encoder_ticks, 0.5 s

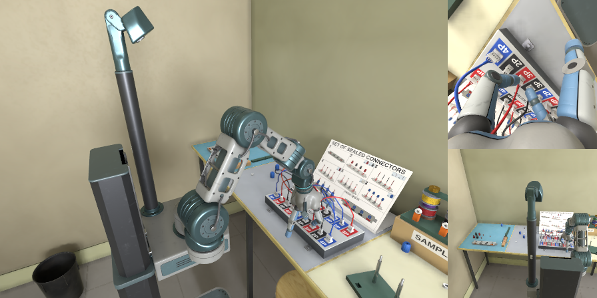R joints 97 -101 24 113 1 27 -88, 474 -142 92, 28 0 -96, -1 100 -1, 22, tips 0 -19 157, 108 0 151, 0 21 157, -107 0 151. Torso joints 593. Base. Camera -123 -681 731, 38 83 -40, 90 -44 -5
3147,902,2321,3333,2065,2356,1050,22,0,-19,157,108,0,151,0,21,157,-107,0,151,593,0,0,2048

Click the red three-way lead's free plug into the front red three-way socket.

3168,874,2122,3413,2057,2588,1063,23,0,-21,157,123,0,139,0,22,157,-124,0,139,593,0,0,2048
